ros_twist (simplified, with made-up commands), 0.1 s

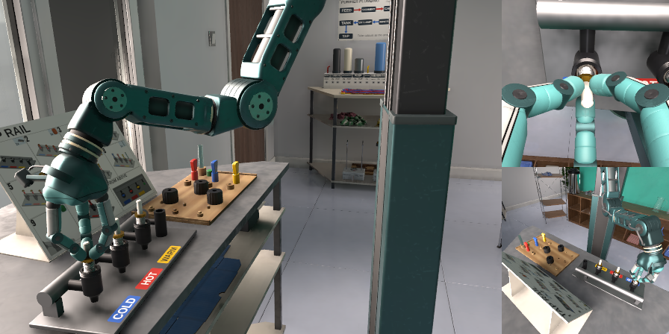R 427 357 115, 0 0 -100, -51 -86 0, 7, tips 0 -10 151, 11 7 152, -11 6 152. Base. Camera 43 930 439, 18 -94 -29, -98 -18 -3

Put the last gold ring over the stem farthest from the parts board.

twist: {linear: {x: 0.000, y: 0.000, z: 0.000}, angular: {x: 0.00, y: 0.00, z: 0.00}}
gripper: {position: 0.005}
thumb: {thumb_x: 0.000, thumb_y: -0.100, thumb_z: 0.030}
index: {index_x: 0.090, index_y: 0.050, index_z: 0.040}
middle: {middle_x: -0.100, middle_y: 0.060, middle_z: 0.040}
cmd_vel: {linear: {x: 0.000, y: 0.000}, angular: {z: 0.00}}
